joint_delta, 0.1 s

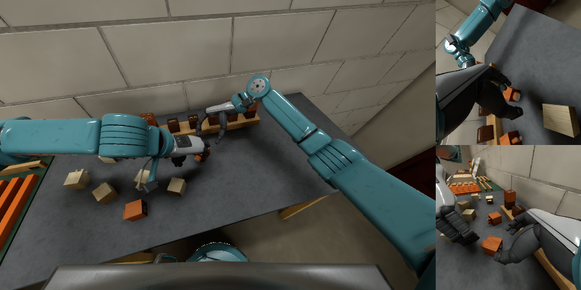R joints 65 12 -46 72 89 -79 -4, 499 32 74, -55 32 -77, 51 86 0, 59, tips 15 10 125, 22 83 125, 4 84 126. L joints 87 45 -85 139 49 -69 30, 403 80 79, 22 12 -97, -47 88 1, 58, tips 15 -10 124, 21 -84 126, 4 -82 125. Torso joints 252. Base. Camera 165 0 459, 61 0 -79, 0 -100 0

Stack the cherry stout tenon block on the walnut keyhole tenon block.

R493495497503493509502501t500501500i500500500m500500500 L501520505494538535460494t500497500i500502500m500501500 B500500500
